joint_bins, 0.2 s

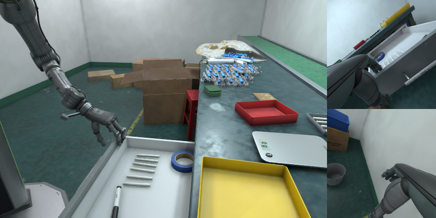R joints 36 15 99 11 -97 12, 728 -266 913, 0 0 -100, 100 0 0, 114, tips 18 -13 147, 25 124 148, 5 125 149, -15 125 145, -33 123 122. L joints -47 18 119 -32 -36 67, 203 495 640, 21 17 -96, -74 -62 -27, 66, tips 18 -13 148, 28 -96 149, 7 -97 149, -12 -48 79, -25 -46 71. Torso joints 722. Camera 969 246 1143, -75 51 -41, 57 82 -1

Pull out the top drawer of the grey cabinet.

128 128 128 128 128 128 255 128 128 128 128 128 128 128 128 128 128 128 128 128 128 128 128 128 128 129 128 126 144 128 128 128 128 128 128 128 127 128 128 128 128 128 128 128 128
